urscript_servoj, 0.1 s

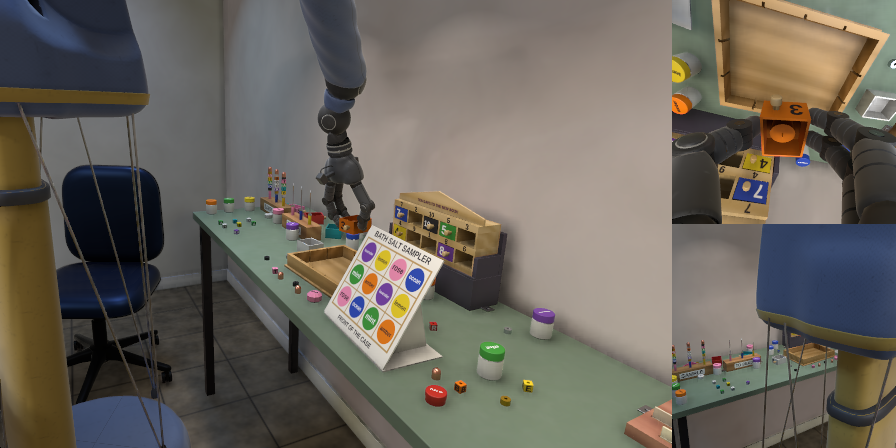R joints 78 89 -112 124 -46 -27 26, 498 -561 151, 28 -2 -96, 3 100 -1, 48, tips 0 -35 176, 15 35 178, -15 35 178. Torso joints 922. Base. Camera -338 -1343 442, 68 68 -26, 72 -70 4
servoj([1.3649, 1.5558, -1.9608, 2.1583, -0.7964, -0.4698, 0.4502])
rq_move(175)
set_thumb([0.000, -0.035, 0.176])
set_index([0.015, 0.035, 0.178])
set_middle([-0.015, 0.035, 0.178])
set_torso([0.922])
set_base([0.000, 0.000, 0.0000])

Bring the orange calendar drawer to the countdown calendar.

servoj([1.3492, 1.6185, -1.9311, 2.0941, -0.7781, -0.4141, 0.4215])
rq_move(199)
set_thumb([0.000, -0.022, 0.173])
set_index([0.015, 0.025, 0.176])
set_middle([-0.015, 0.025, 0.176])
set_base([0.000, 0.000, 0.0002])
